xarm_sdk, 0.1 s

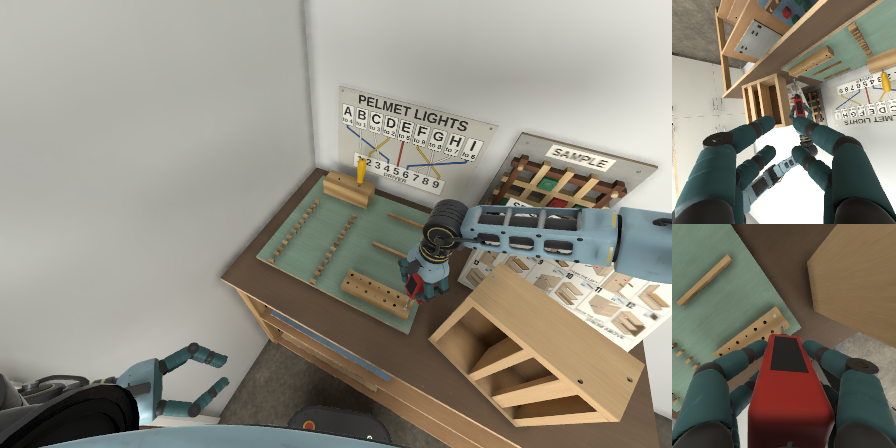R 435 -143 213, -3 -1 -100, -82 -57 3, 33, tips 20 -23 129, 19 27 130, -19 23 130, -19 -25 131. L 181 219 293, 42 -81 -41, 91 39 17, 18, tips 19 17 131, 19 -17 131, -19 -17 131, -19 16 131. Base. Head 8 52. Camera 127 11 806, 61 8 -79, 14 -99 0
right.set_servo_cartesian([435.0, -142.8, 212.8, 178.3, 0.2, -55.1])
right.set_gripper_position(253)
right.move_thumb(19.6, -22.9, 129.2)
right.move_index(18.6, 26.5, 130.3)
right.move_middle(-18.6, 23.3, 130.0)
right.move_ring(-18.6, -25.2, 130.6)
left.set_servo_cartesian([181.3, 219.4, 293.2, 157.2, 63.3, 92.5])
left.set_gripper_position(135)
left.move_thumb(18.5, 16.8, 131.2)
left.move_index(18.6, -17.2, 131.2)
left.move_middle(-18.6, -16.7, 130.9)
left.move_ring(-18.6, 16.4, 131.0)
base.move(0.0, 0.0, 0.0)
head.move(7.9, 51.9)

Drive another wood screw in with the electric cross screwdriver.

right.set_servo_cartesian([435.1, -142.3, 205.3, 178.3, 0.2, -55.1])
right.set_gripper_position(142)
right.move_thumb(18.5, 14.7, 106.8)
right.move_index(18.6, -28.7, 88.1)
right.move_middle(-18.6, -28.7, 88.9)
right.move_ring(-18.6, 28.8, 86.6)
left.set_servo_cartesian([181.3, 219.3, 293.1, 157.1, 63.3, 92.3])
left.move_thumb(19.0, 16.8, 131.3)
left.move_middle(-18.6, -16.2, 131.1)
left.move_ring(-18.6, 16.6, 131.1)
base.move(0.1, 0.0, 0.0)
